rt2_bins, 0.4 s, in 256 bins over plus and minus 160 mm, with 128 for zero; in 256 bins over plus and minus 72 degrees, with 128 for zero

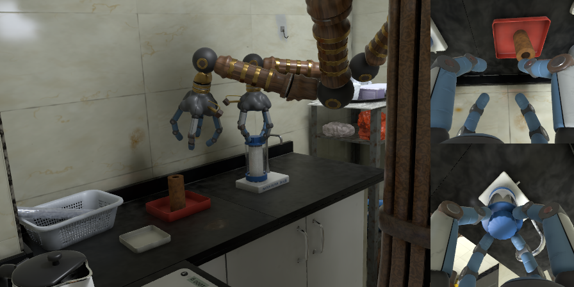R 671 -21 212, 0 0 -100, 18 -98 0, 58, tips 0 -39 178, 39 -1 178, 0 39 178, -38 0 178. L 632 277 258, 33 2 -94, -71 66 -23, 82, tips 0 51 179, 50 0 179, 0 -50 179, -50 0 179. Camera -609 978 551, 83 -52 -22, -54 -84 -6

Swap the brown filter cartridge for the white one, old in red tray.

0 129 129 129 128 128 163 175 128 128 128 128 128 128 128 128 128 128 128 128 128 128 128 128 128 128 148 128 128 128 128 128 128 128 128 128 128 128 128
